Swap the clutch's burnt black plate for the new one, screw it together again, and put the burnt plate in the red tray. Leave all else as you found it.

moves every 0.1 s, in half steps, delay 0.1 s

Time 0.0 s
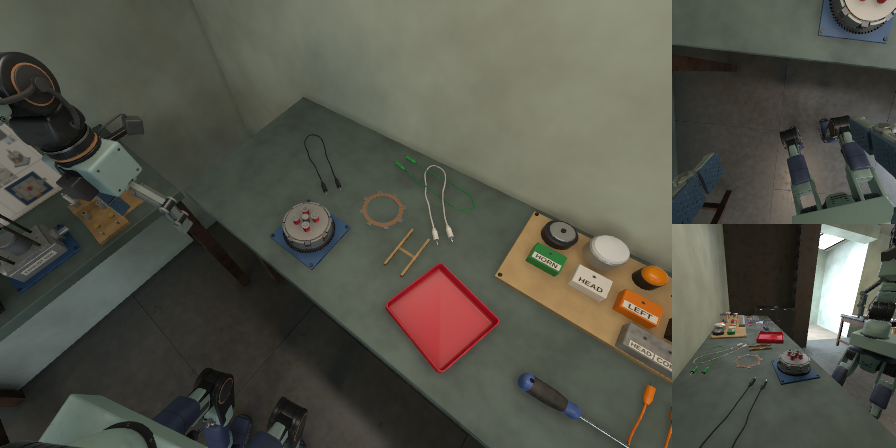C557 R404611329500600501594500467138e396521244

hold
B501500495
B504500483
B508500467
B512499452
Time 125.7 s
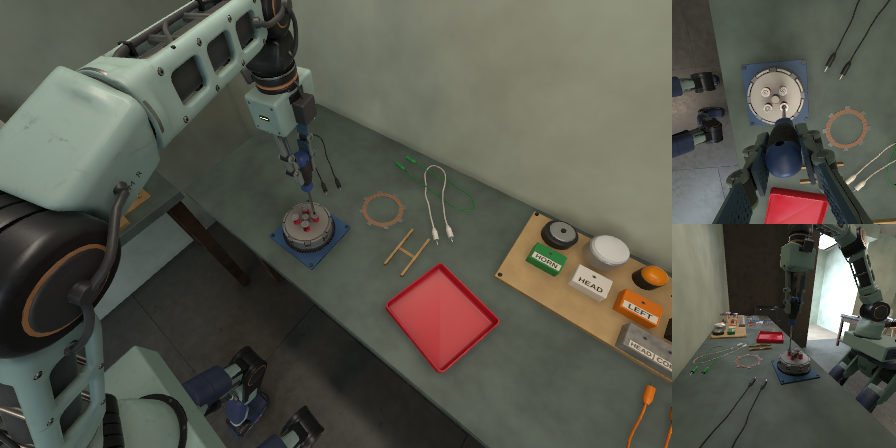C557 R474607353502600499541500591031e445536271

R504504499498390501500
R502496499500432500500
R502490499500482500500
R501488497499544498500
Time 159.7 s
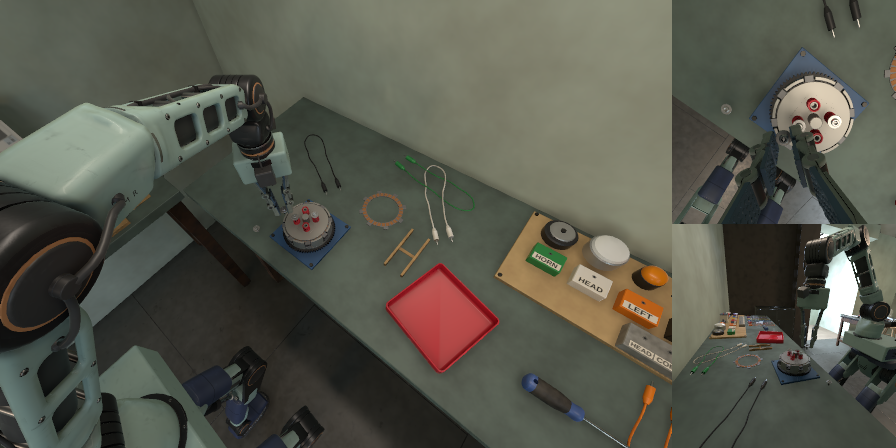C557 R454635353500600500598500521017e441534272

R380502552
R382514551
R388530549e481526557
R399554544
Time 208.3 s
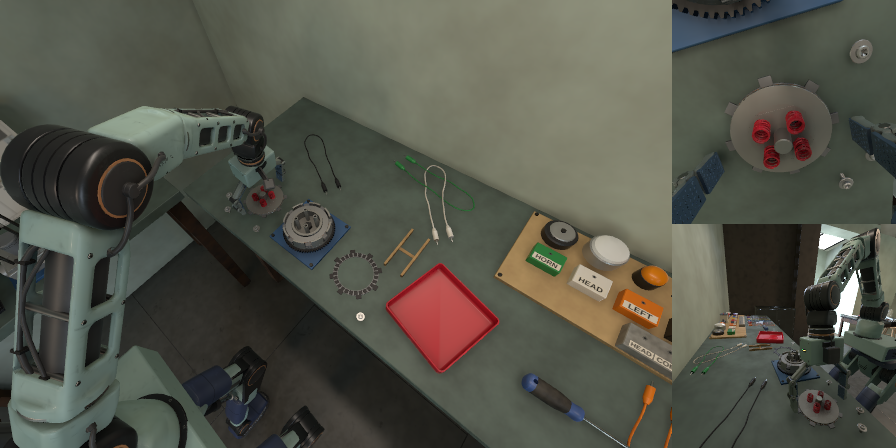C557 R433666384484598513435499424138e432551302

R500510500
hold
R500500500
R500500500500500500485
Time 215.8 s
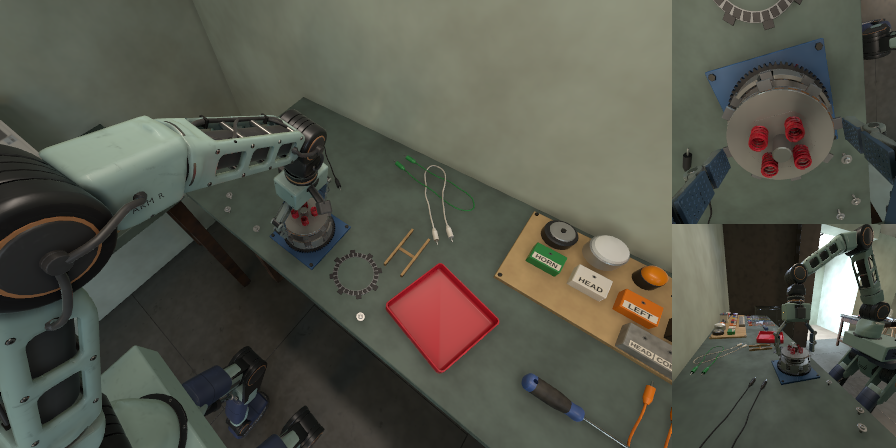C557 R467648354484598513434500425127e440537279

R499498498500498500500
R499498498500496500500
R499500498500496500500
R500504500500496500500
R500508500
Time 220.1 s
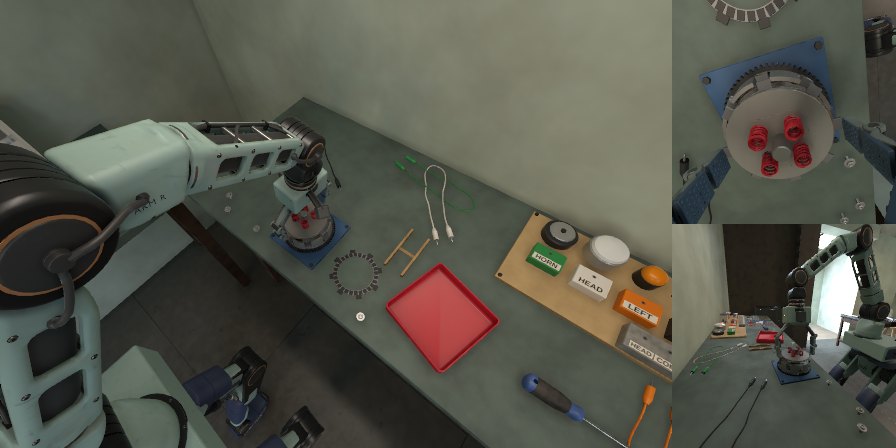C557 R467651353485598514433500426127e440537279

R503500498
R503500501
R504498502
R502498503
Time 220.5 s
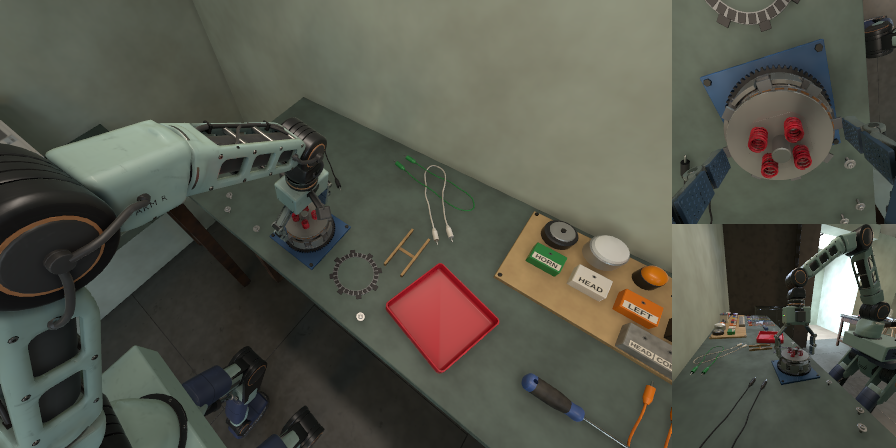C557 R467651353485598514433500426127e440537279

hold
R499498503
R498498504
hold
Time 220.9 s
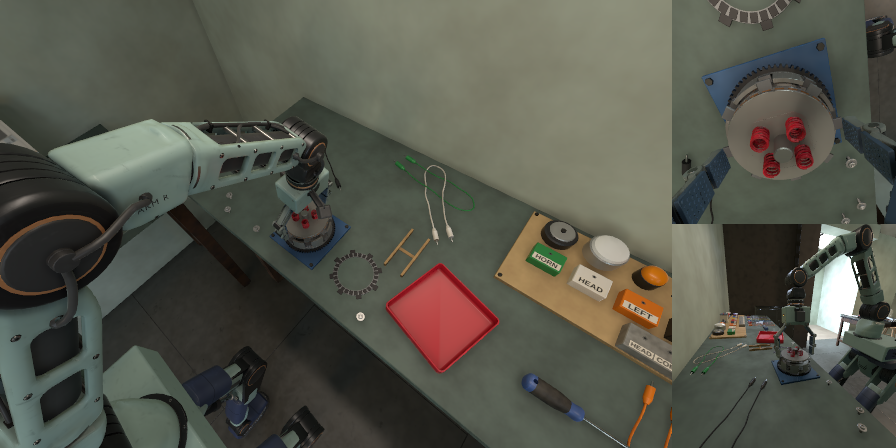C557 R467651354485598514433500426127e440537279

R499500498
hold
R499498498
R499498498
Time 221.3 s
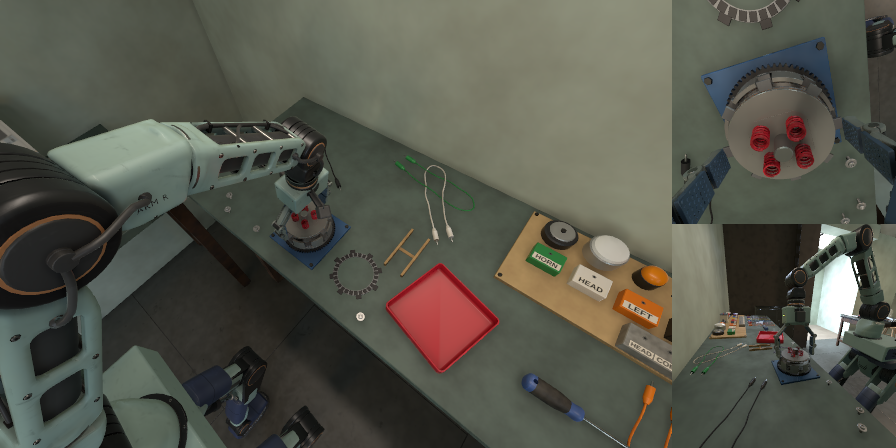C557 R467651354485598514433500426127e440537279

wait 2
R500498500500498500500
R501500502
R501502502500498500500
R500504500
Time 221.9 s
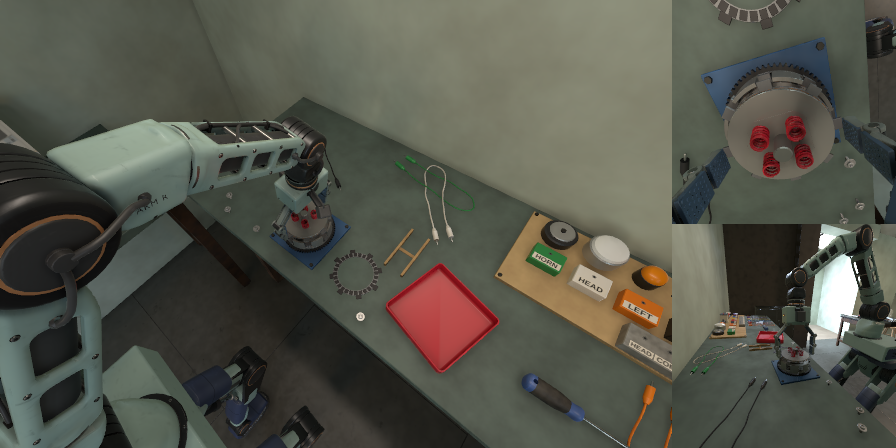C557 R467651354484598514434500425127e440537279

R500506500
R500508500
R500508500
R500508500
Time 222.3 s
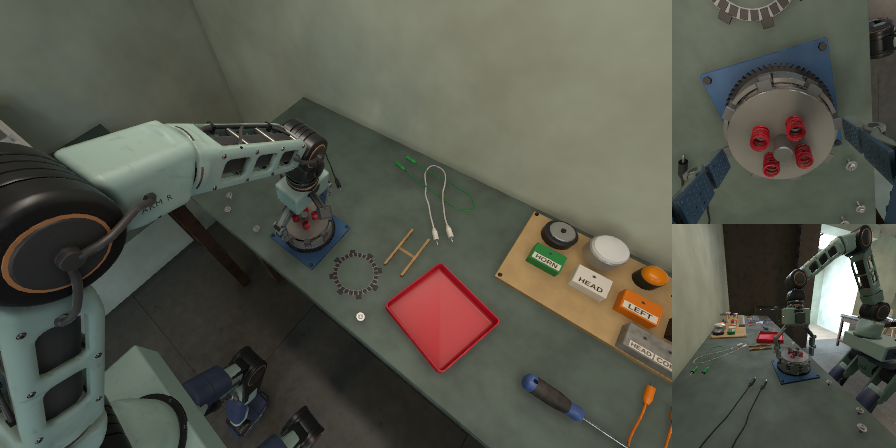C557 R467653354484598514434500425127e441538280

R500508500
R500508500
R500506500
hold
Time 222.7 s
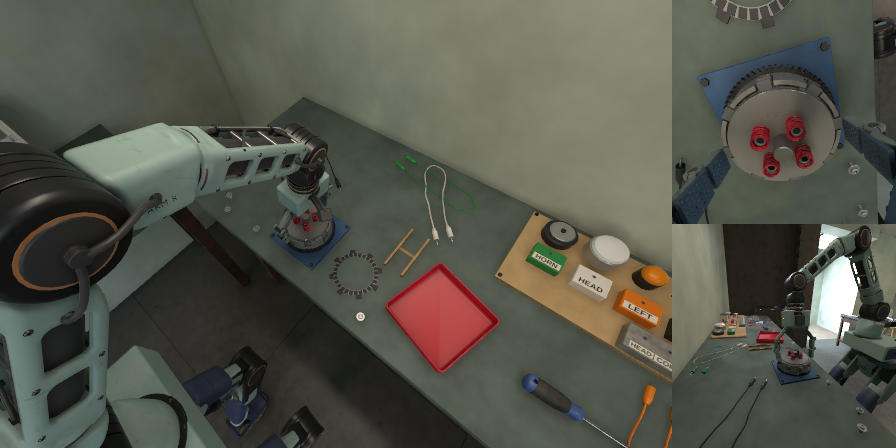C557 R467654354484598514434500425127e441539281

hold
R500502500500500500511
hold
hold
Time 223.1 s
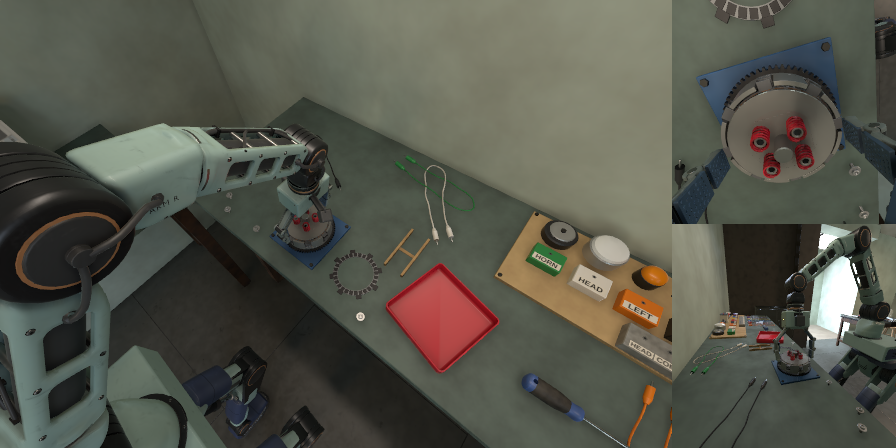C557 R467655354484598514434500425131e442539281

hold
hold
hold
R500486500
R497470499500498500500
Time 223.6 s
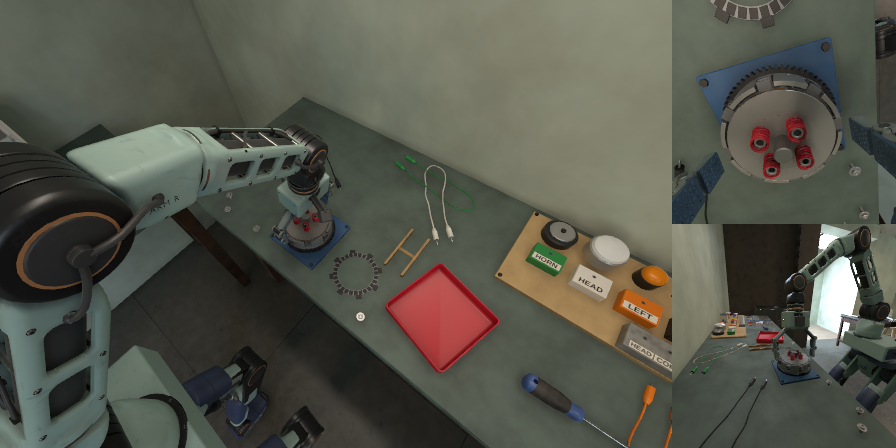C557 R467655354484598514434500425138e442539281

R480452509501492497500
R457442522499484496460
R427452539499472491460e466488504
R402470551498464487460e464496518
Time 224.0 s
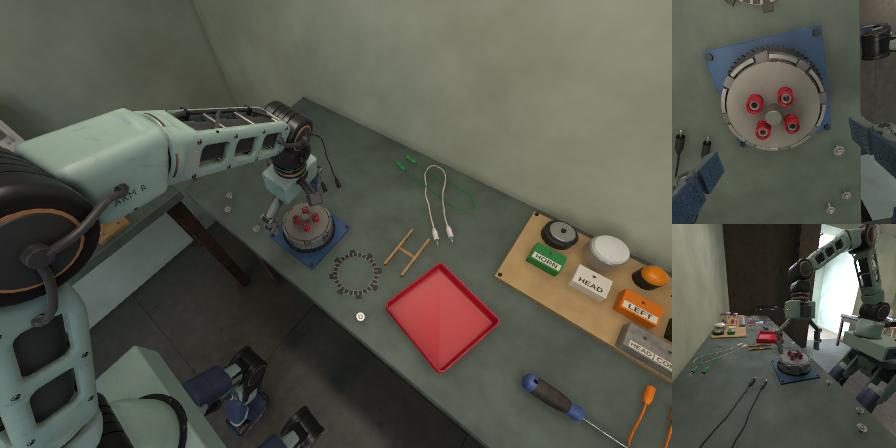C557 R461644357486598513441502419135e437536279

R389484558498460487460
R387494559496458488460
R389502558495458489460
R389508558496458491460
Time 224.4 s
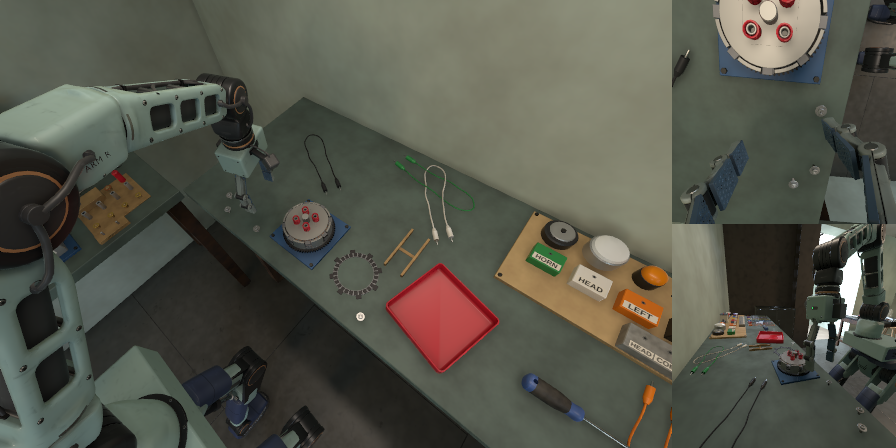C557 R437641370493600507469504405083e429536285

R389516558496458491460
R397530555496462491467
R414548545495468493500
R437558532498476497500
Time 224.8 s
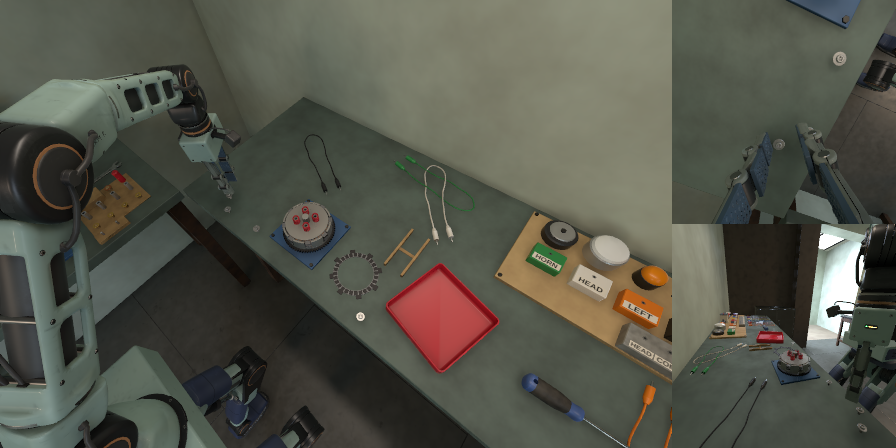C557 R416645381498600502496502400033e420544299

R465552520499486498500
R487536506
R498518501
hold
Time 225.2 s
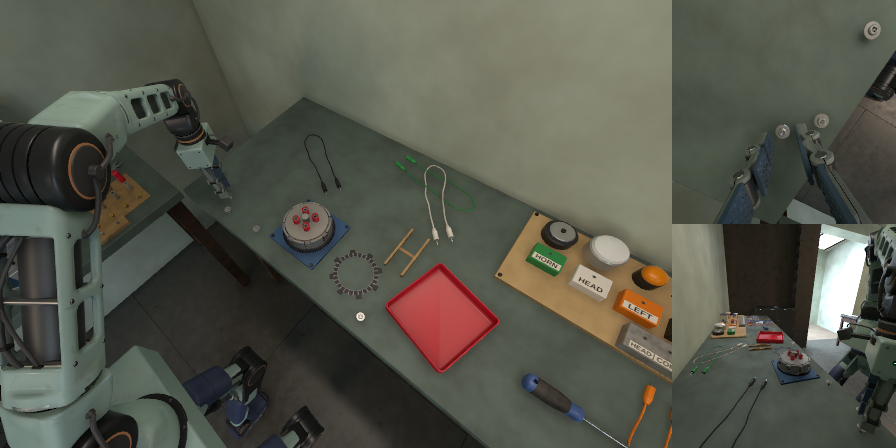C557 R407656386500600499508499400028e416551307

hold
R503510501
R501520502
R501526502
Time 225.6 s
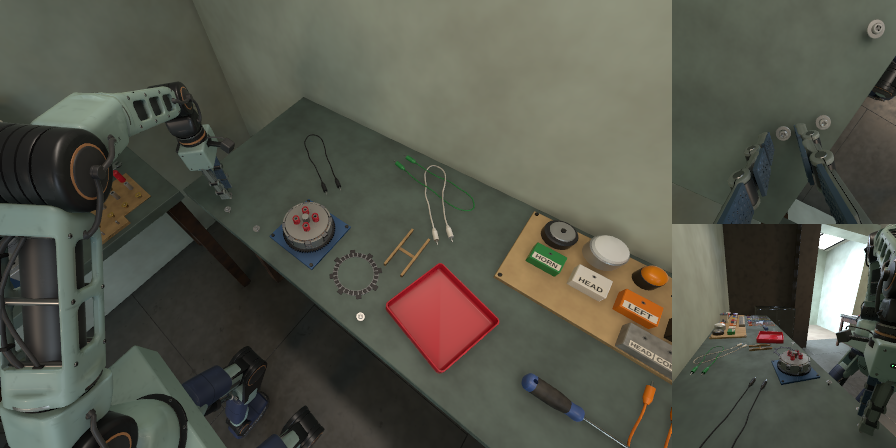C557 R408658386500600500507500400029e417551307

R500522500
R500512500
hold
hold
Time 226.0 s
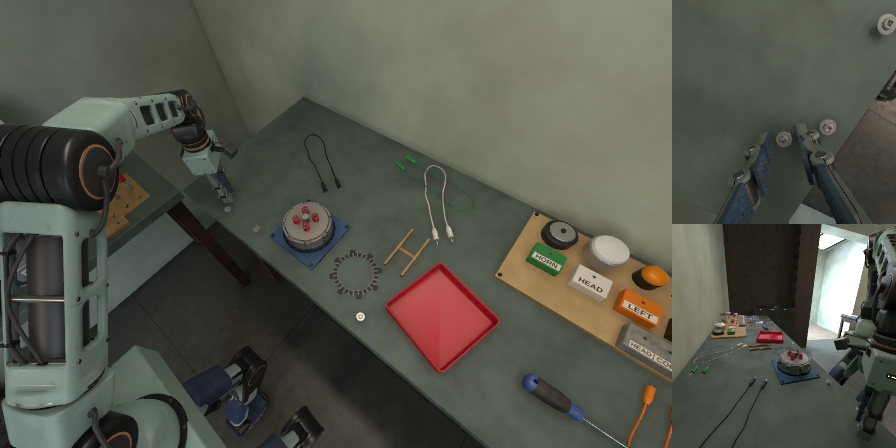C557 R408661386500600500507500400028e417553309

R502500499500500500471
hold
hold
hold
hold
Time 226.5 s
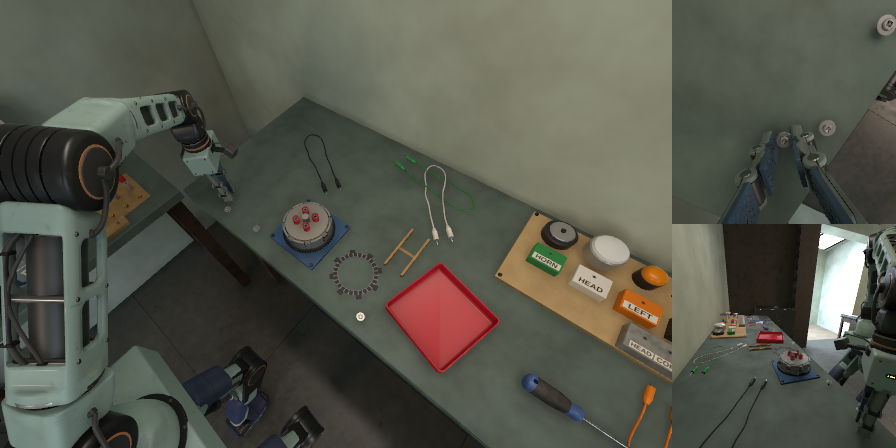C557 R408661386500600500507500400018e417553308

hold
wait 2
R500486500
R500470500
R505444497
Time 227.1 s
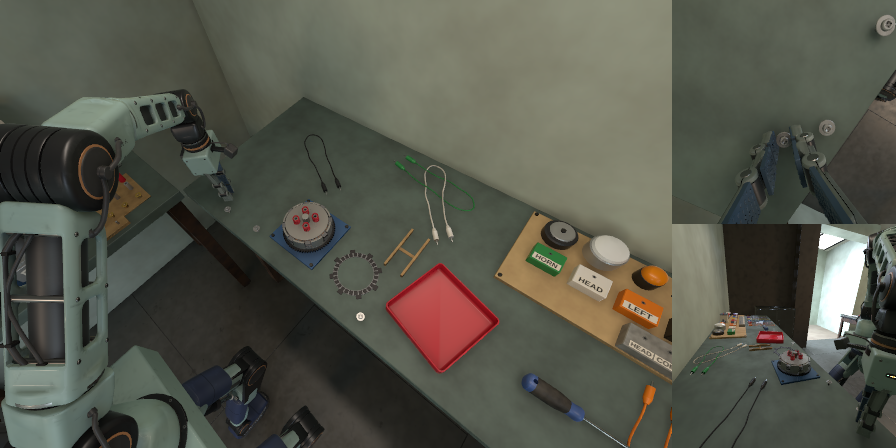C557 R408660386500600500507500400017e417553308

R518424490e511470470
R542414480e523464460
R566416469
R585434458
